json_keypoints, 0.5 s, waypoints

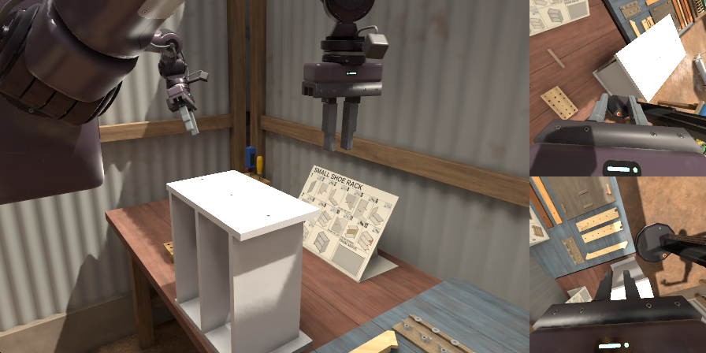R 446 -267 571, 0 1 -100, -97 25 0, 20. L 493 377 480, 2 -57 -82, -63 -64 43, 36. Base. Camera 5 -695 711, 55 78 -31, 82 -57 1
{"right": {"points": [446.1, -267.8, 690.9, 465.9, -272.1, 570.9, 426.8, -262.0, 570.9]}, "left": {"points": [491.4, 445.5, 579.2, 475.6, 359.5, 492.3, 511.0, 395.4, 468.3]}, "base": [0.0, 0.0, 0.000]}

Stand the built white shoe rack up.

{"right": {"points": [446.5, -267.6, 690.9, 466.1, -272.0, 570.9, 427.1, -261.8, 570.9]}, "left": {"points": [455.3, 430.5, 486.7, 448.7, 310.6, 459.1, 466.1, 333.7, 411.4]}, "base": [0.1, 0.1, 0.000]}
